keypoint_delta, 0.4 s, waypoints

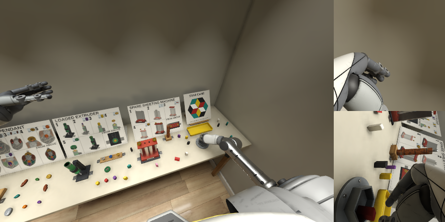R 288 732 500, 4 69 72, -100 -3 9, 8, tips 16 33 134, 16 68 135, 7 45 78, -11 43 71. L -440 213 348, 72 1 69, 69 -12 -72, 104, tips 9 10 133, 25 -112 135, 7 -113 135, -11 -113 131. Base. Camera 800, 0 67 74, 100 0 0

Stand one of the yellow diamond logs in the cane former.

R416469545545536430543537454t500500500i500500500m500501502r500500500 L498501500 B500500500
